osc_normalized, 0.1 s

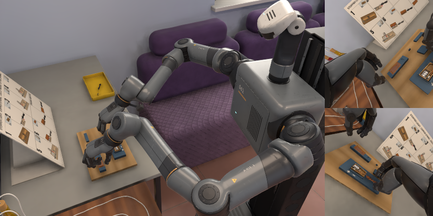R 596 -230 58, 6 -3 -100, 97 23 5, 20, tips 17 28 124, 25 65 124, 6 65 124, -13 40 66. L 648 -58 80, 2 -4 -100, -99 11 -3, 29, tips 17 -24 123, 26 -70 125, 6 -69 125, -13 -40 67. Base. Camera 565 660 866, -16 -77 -62, -97 22 -2

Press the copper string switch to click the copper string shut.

[0.009, -0.078, 0.052, 0.014, -0.017, 0.021, 0.57, 0.000, 0.000, 0.000, 0.000, 0.000, 0.000, 0.000, 0.000, 0.000, 0.000, 0.000, 0.000, 0.000, 0.000, 0.000, 0.000, 0.000, 0.000, 0.41, 0.000, 0.000, 0.000, 0.000, 0.000, 0.000, 0.000, 0.000, 0.000, 0.000, 0.000, 0.000, 0.000, 0.000, 0.000]
